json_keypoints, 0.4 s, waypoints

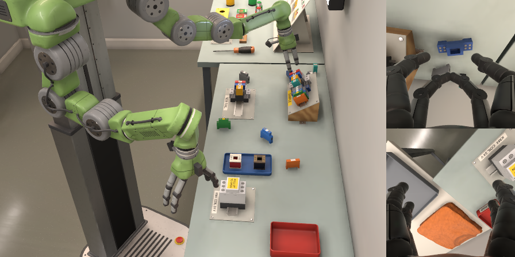R 486 -205 193, 0 0 -100, 35 94 0, 126, tips 18 -74 147, 18 74 147, -18 74 147, -18 -74 147. L 392 748 84, 22 12 -97, -52 86 -1, 63, tips 18 39 146, 18 -40 146, -18 -4 146, -18 4 146. Base. Camera 1037 -947 1142, -46 64 -62, 84 53 -7
{"right": {"points": [486.3, -205.0, 312.9, 461.2, -273.6, 192.9, 511.6, -136.5, 192.9], "thumb": [18.4, -73.9, 146.7], "index": [18.4, 73.7, 146.7], "middle": [-18.4, 73.7, 146.7], "ring": [-18.4, -73.7, 146.7]}, "left": {"points": [366.1, 733.3, 200.2, 370.4, 783.3, 83.5, 413.4, 712.2, 84.2], "thumb": [18.3, 39.5, 146.3], "index": [18.4, -39.6, 146.1], "middle": [-18.4, -4.5, 145.8], "ring": [-18.4, 4.5, 145.6]}, "base": [0.0, 0.0, 0.000]}

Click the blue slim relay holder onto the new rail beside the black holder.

{"right": {"points": [486.8, -205.7, 312.5, 461.4, -274.1, 192.5, 511.9, -137.1, 192.5], "index": [18.4, 73.6, 146.7], "ring": [-18.4, -73.6, 146.7]}, "left": {"points": [374.2, 744.4, 187.4, 374.2, 797.4, 72.1, 426.0, 732.5, 72.1], "thumb": [18.3, 39.9, 146.3], "index": [18.4, -40.4, 145.9], "middle": [-18.4, 36.3, 115.1], "ring": [-18.4, -35.3, 115.1]}, "base": [0.7, 0.0, 0.000]}
